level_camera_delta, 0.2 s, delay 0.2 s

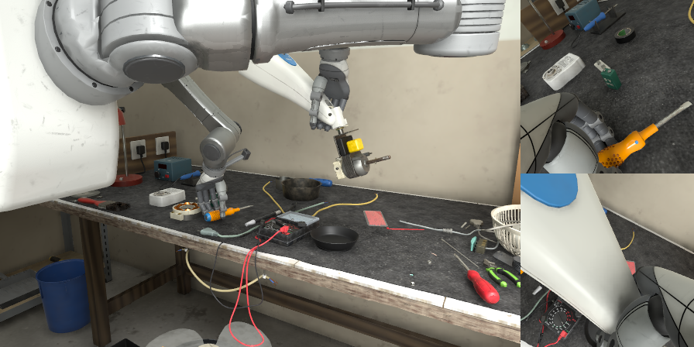R 127 84 907, -37 90 -23, 50 40 77, 3, tips 18 43 130, 25 66 133, 6 59 131, -10 65 129. L -126 367 1102, 19 98 -5, 59 -16 -79, 22, tips 15 -29 134, 25 -66 135, 7 -69 134, -10 -68 130. Camera 389, 0 22 98, 100 1 0

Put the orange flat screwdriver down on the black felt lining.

R500497500500500498497t491523489i499490498m500497499r499492497 L500500500500500500502t500500499i500498500m500498500r500499500
